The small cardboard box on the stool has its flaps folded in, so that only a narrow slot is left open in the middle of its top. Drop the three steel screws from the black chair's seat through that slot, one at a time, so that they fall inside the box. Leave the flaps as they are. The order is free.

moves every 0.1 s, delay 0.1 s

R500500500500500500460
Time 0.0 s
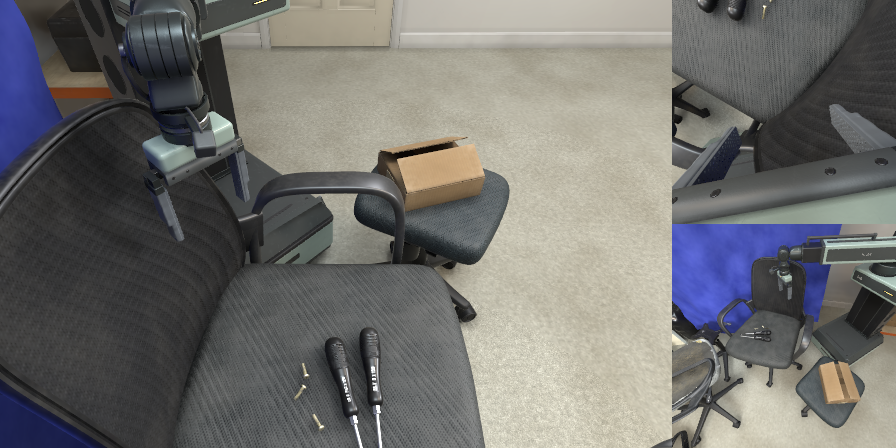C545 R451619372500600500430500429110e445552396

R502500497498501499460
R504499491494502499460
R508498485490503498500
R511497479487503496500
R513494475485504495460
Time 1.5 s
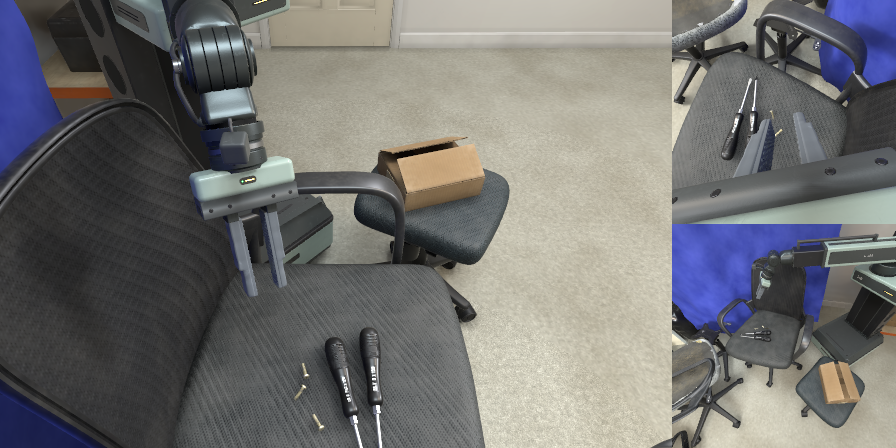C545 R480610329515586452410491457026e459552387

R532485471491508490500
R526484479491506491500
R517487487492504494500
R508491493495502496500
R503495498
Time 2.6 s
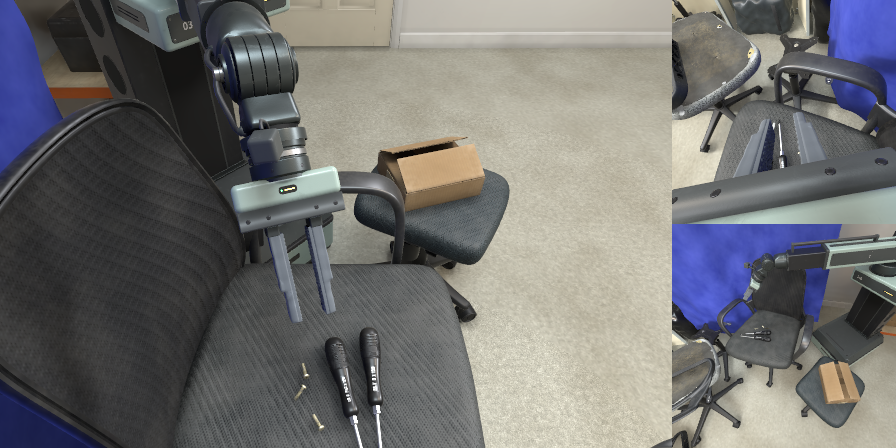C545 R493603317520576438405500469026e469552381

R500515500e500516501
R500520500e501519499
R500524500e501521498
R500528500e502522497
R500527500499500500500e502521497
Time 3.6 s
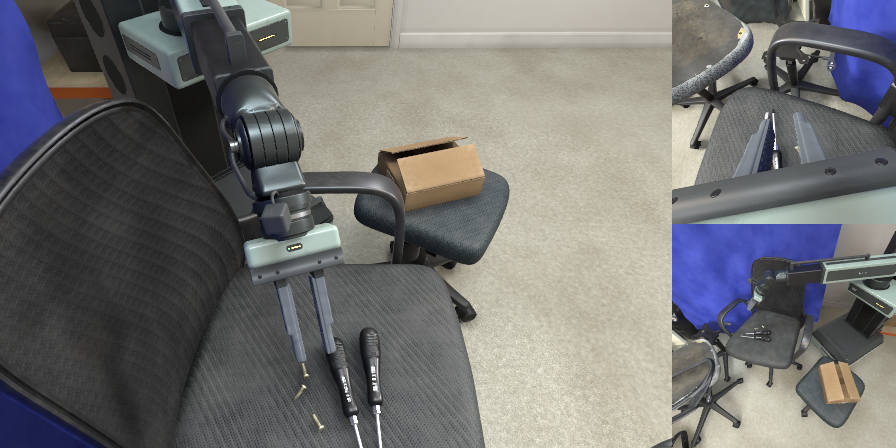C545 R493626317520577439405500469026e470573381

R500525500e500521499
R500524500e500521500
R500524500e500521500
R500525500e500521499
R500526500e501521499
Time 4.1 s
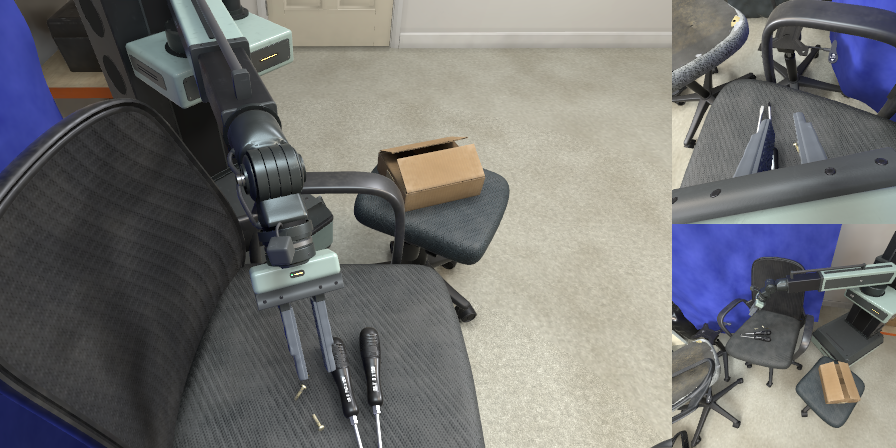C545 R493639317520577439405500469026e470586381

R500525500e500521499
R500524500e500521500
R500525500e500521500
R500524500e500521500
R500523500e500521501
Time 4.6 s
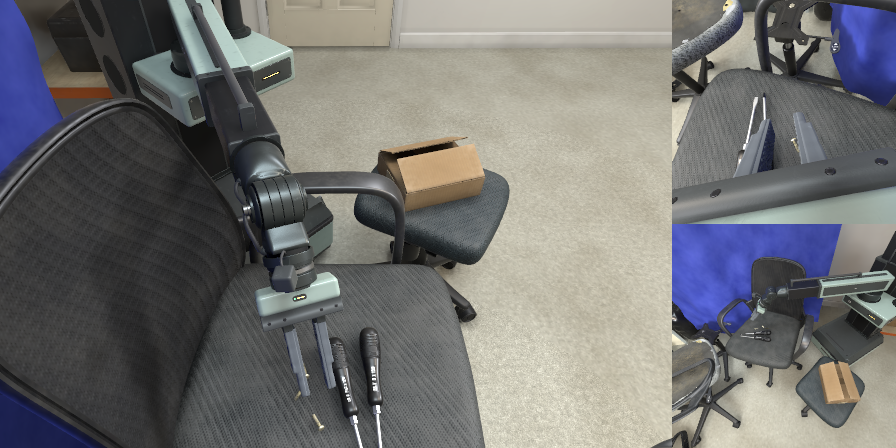C545 R493651317520577439405500469026e470598381

R500519501e499521503
R500514500e499517503
R500508500e500509501
hold
hold
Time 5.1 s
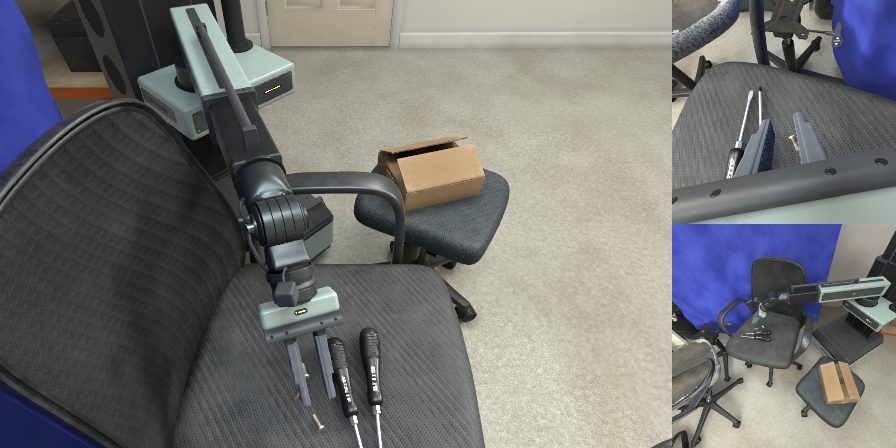C545 R493659317520576438405500469026e470608382

hold
R500503500
R500510500e500510500
R500518500e500517499
R500524500e501521498
R500527500e501522497
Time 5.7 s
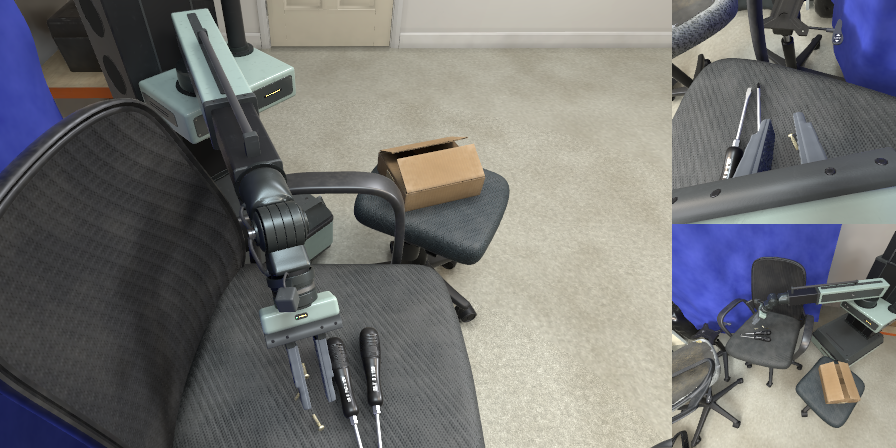C545 R493663317520576438405500469026e470612382

R500528500e501522496
R500525500e500521498
R500519500e499521503
R500511500e499514503
hold
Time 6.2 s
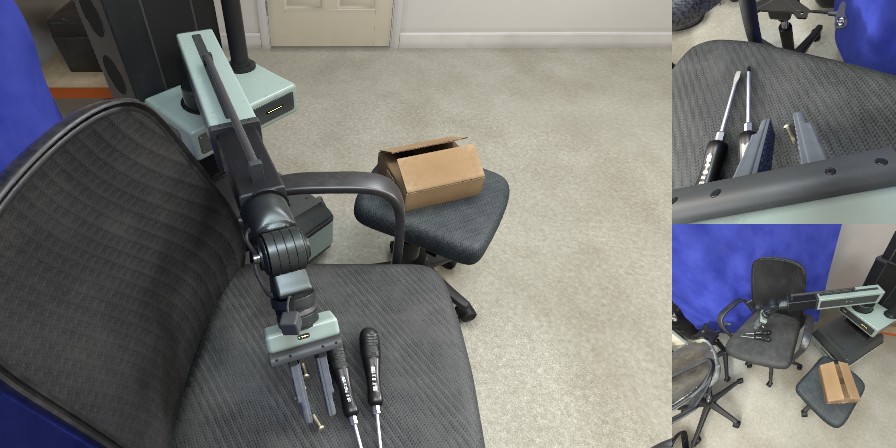C545 R493676317520576438405500469026e470625381

hold
hold
hold
R501504496503500501500
R502509492506501502500
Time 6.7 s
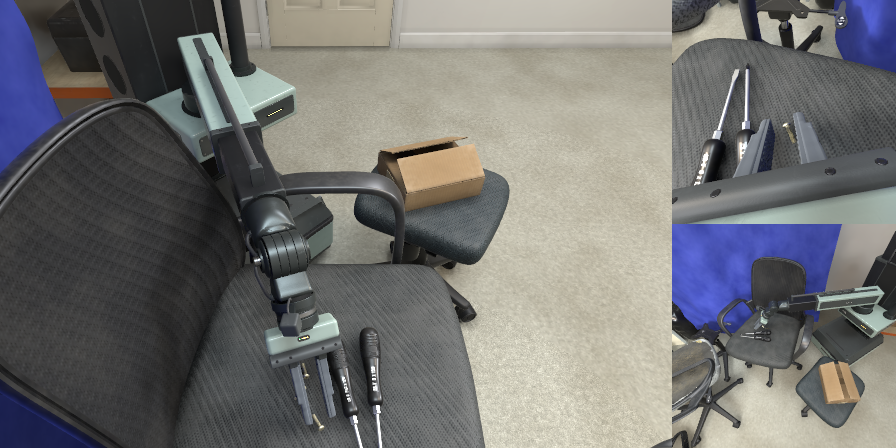C545 R493677317520576438405500469026e470626382

R502513492509501503500
R502513494509500503500
R501508497506500502500
hold
hold
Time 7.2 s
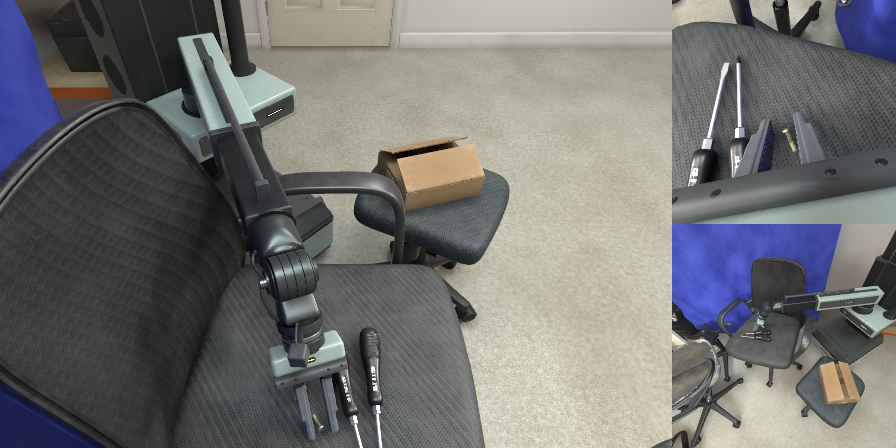C545 R494682313517584448405500470026e473626371

R500500500500500500474
hold
hold
hold
hold
hold
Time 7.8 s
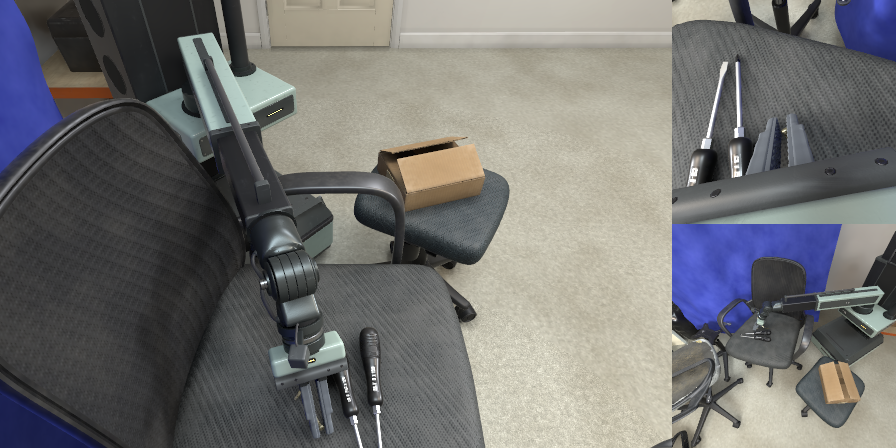C545 R494682314516584448405500470010e473626371

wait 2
R500498500
R500493500e499493500
R500486500e499486500
R500479500e499481501
R500473500e498478503
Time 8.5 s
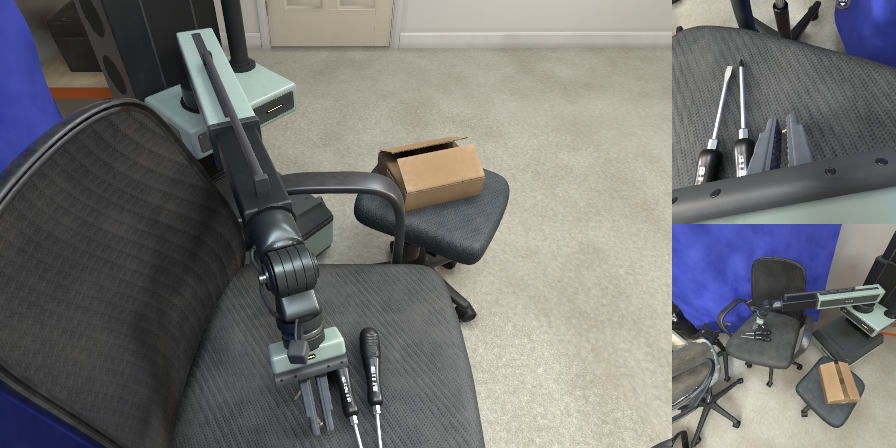C545 R494678313517584448405500470010e473623371

R500471500e498478505
R500472500e498479503
R500475500e499479501
R500475500e499479500
R500474500e499479501
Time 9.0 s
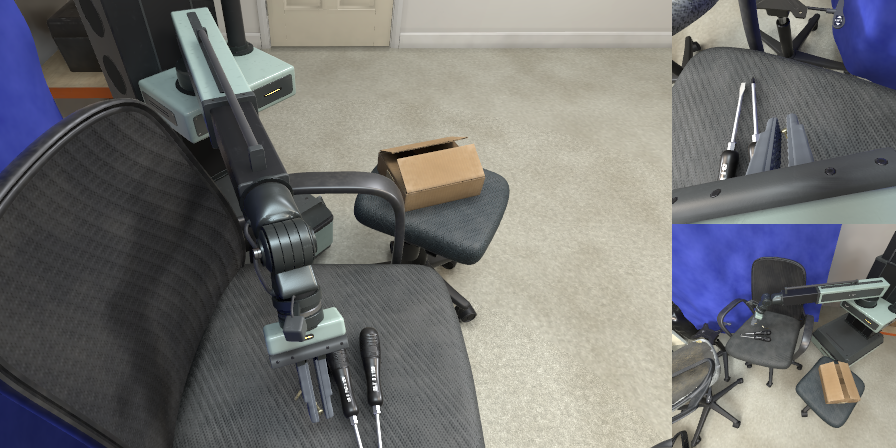C545 R494665314517583447405500470010e473610372

R500474500e499479501
R500475500e499479500
R500477500e500479499
R500481500e501479496
R500489500e500487497
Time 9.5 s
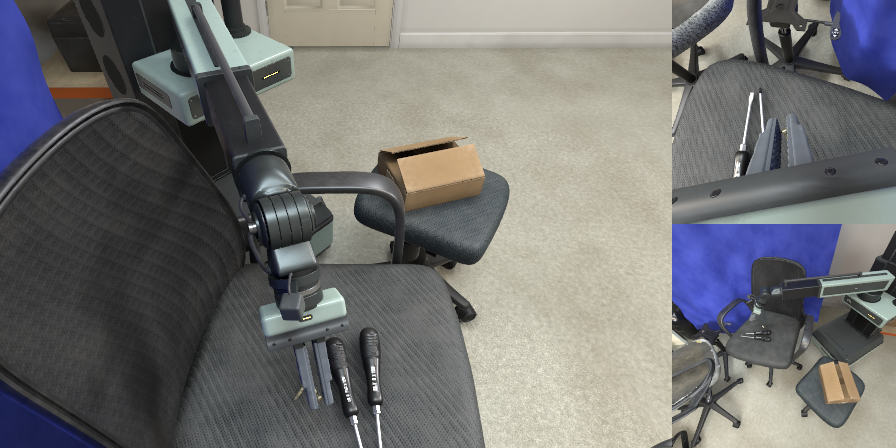C545 R494653314517583447405500470010e473598372

hold
hold
hold
hold
R511500507500498500500
R523500514501495500500
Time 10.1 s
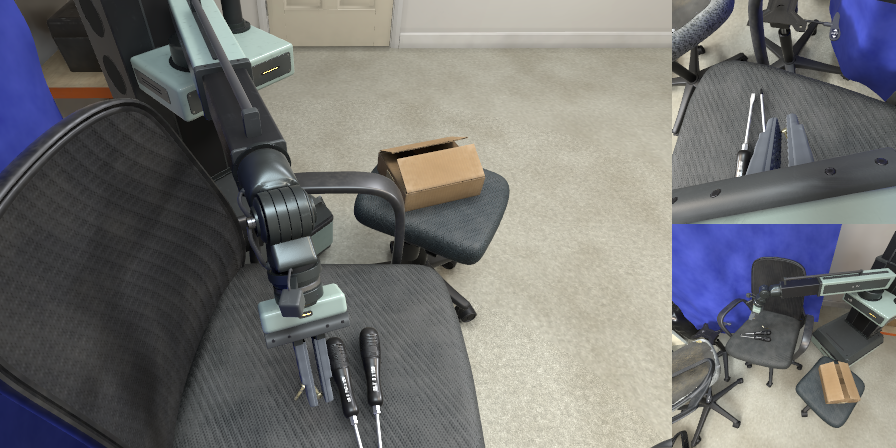C545 R494651313517584448405500470010e473595371

R533501521501493500500
R539501527501491500500
R542500531500491500500
R542500532500491500500
R541501533500490500500
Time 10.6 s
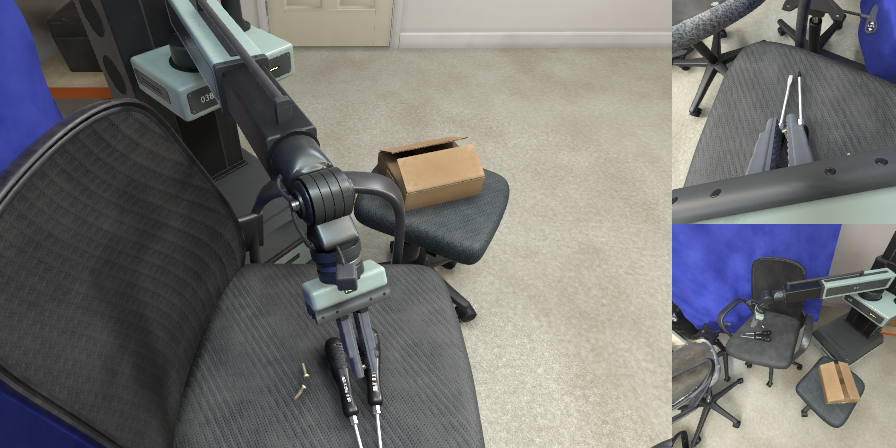C545 R513651326523584451410500457010e485595380

R539501535500490501500
R537500536500491501500
R536499537500491500500
R535499539500490500500
R533499540500490501500
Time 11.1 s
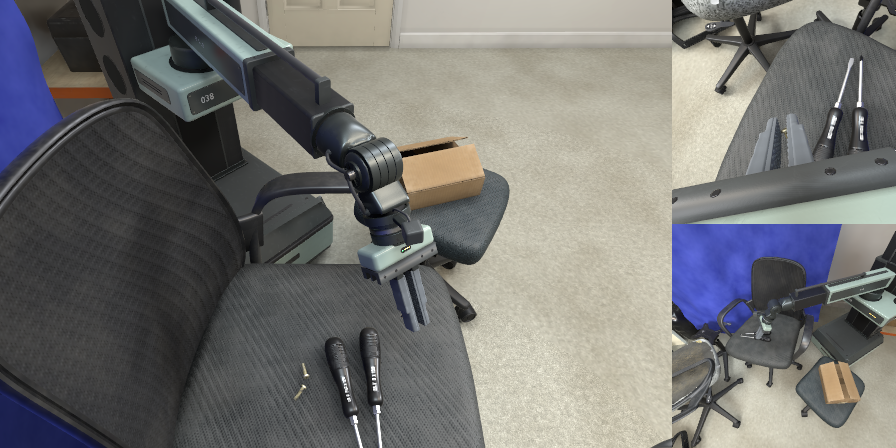C545 R534652345530584455419498442010e499595396

R532499541500490501500
R530499542500491500500
R528500544499491500500
R527500545499490501500
R526500545500490501500
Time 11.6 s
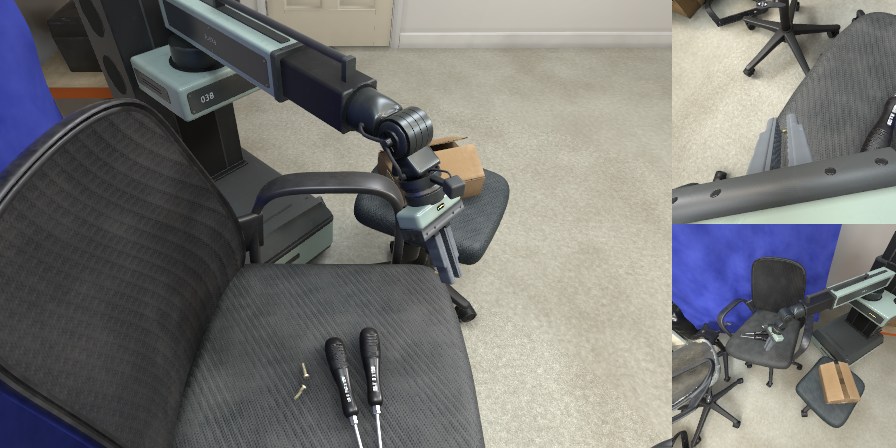C545 R552651369536584460430496428010e510595414

R524499546500490500500
R522499547499490500500
R520500548499490501500
R518501549500490501500
R516501550500490501500
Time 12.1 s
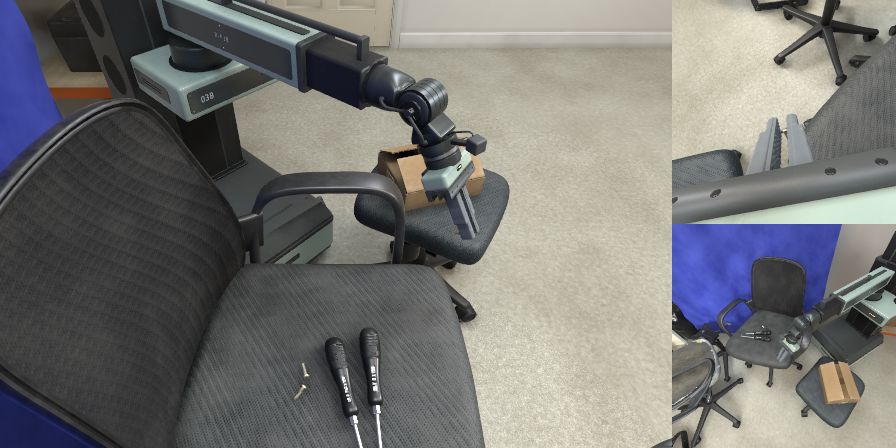C545 R565651395542584465445493417010e517595433

R514501550500490501500
R512501550500490501500
R510502551501490501500
R508502552501490501500
R506502552501489501500
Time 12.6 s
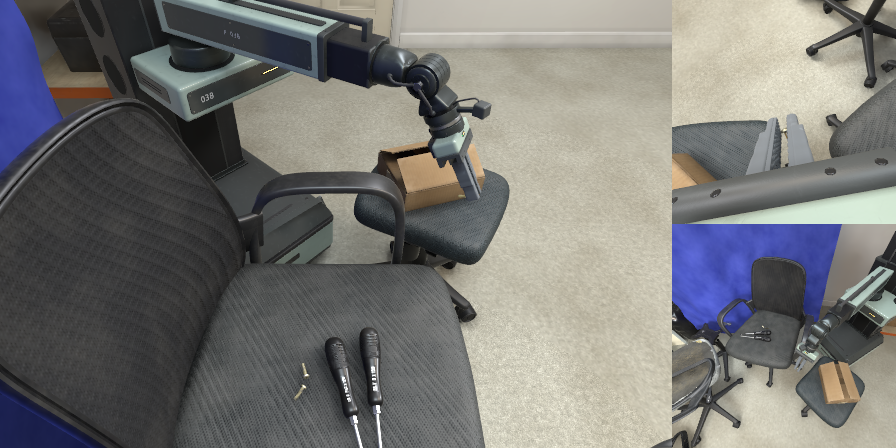C545 R572652423546585473462491408010e520595453

R503503552501489502500
R501504552502489503500
R499504553502489503500
R496504553503489503500
R494505553503488503500
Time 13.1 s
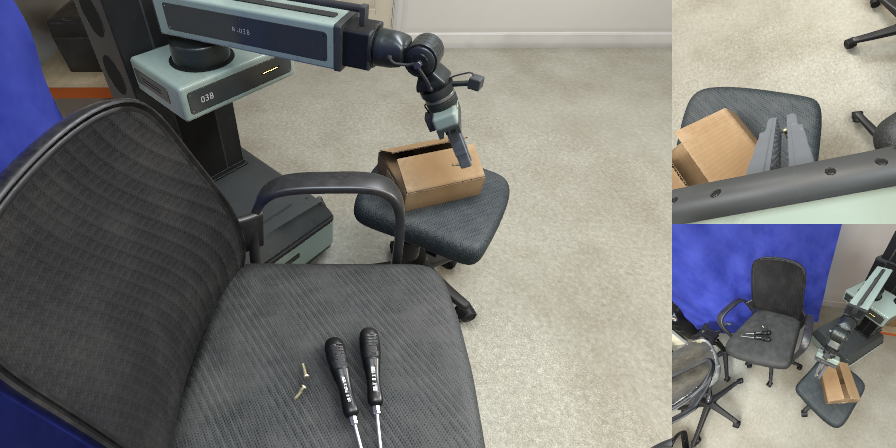C545 R574653452546587484482491402010e520595472

R491505552503488504500
R489506549504489505500
R491505539503491505500
R493504527503493504500
R496502513
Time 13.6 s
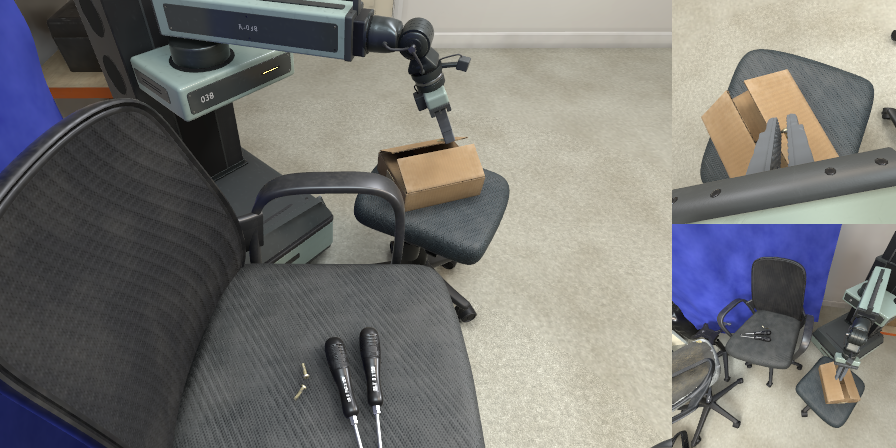C545 R569656479542591497502495400010e517595488

hold
R500500500
hold
R500501501
R499504505500500505500
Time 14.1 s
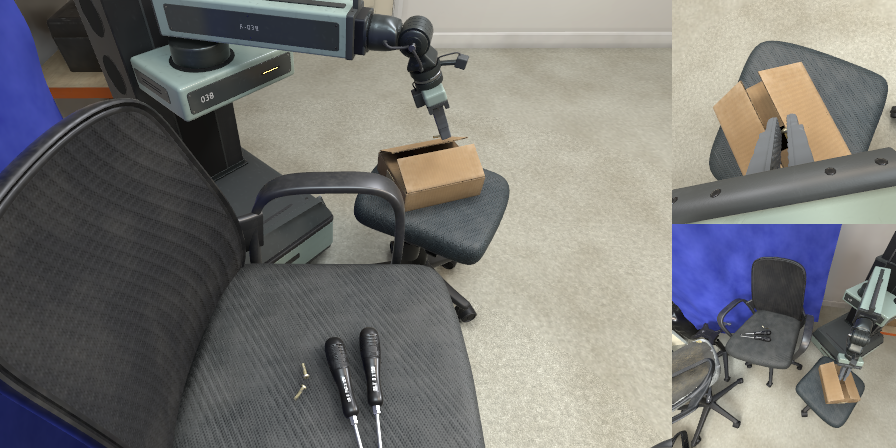C545 R568656482540592500506497400010e517595489

R499508508500499510500
R499509507500499512500
R499508505500500512500
R499506503500500513500
R499505502500500512500
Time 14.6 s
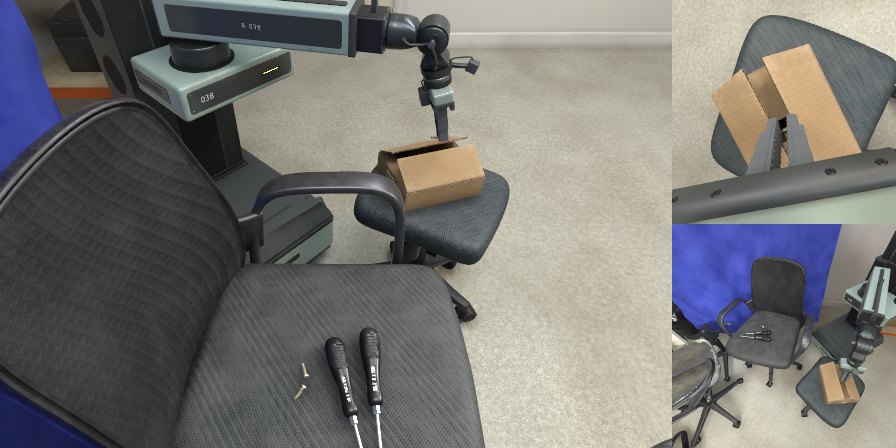C545 R568660486522597500507499400010e527595491

R499504501500500510500
R500502500500500507516
hold
hold
hold
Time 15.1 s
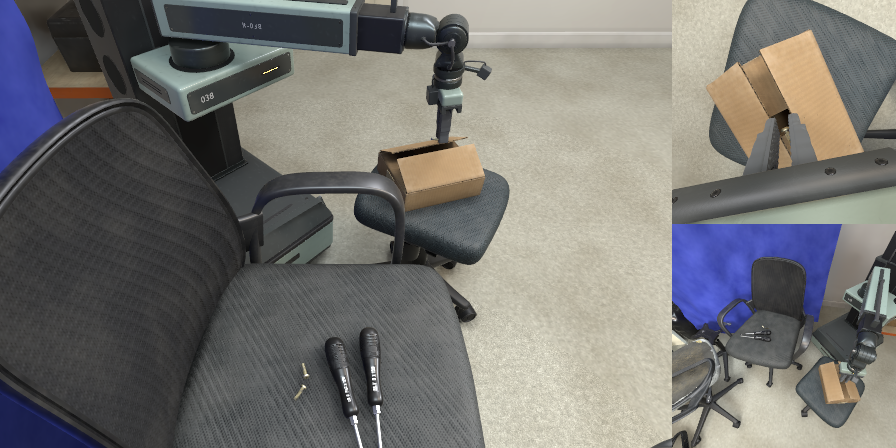C545 R568662486509600500507499400026e537595491

hold
hold
hold
hold
hold
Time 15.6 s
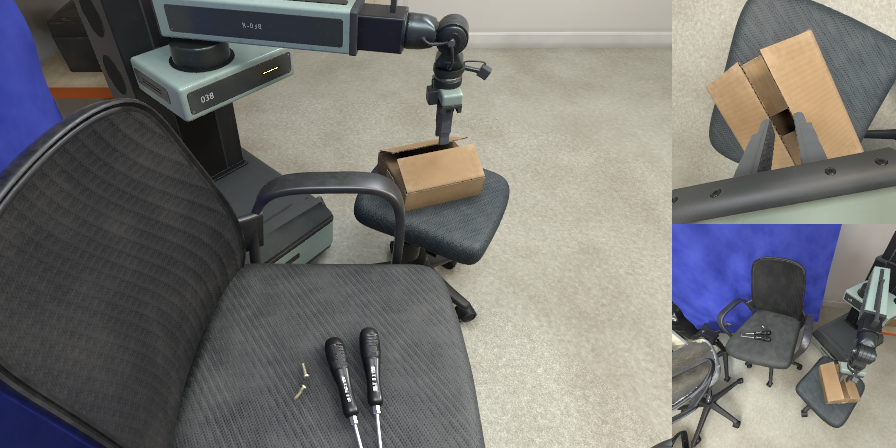C545 R568662486509600500507499400026e537595491

hold
hold
hold
hold
hold
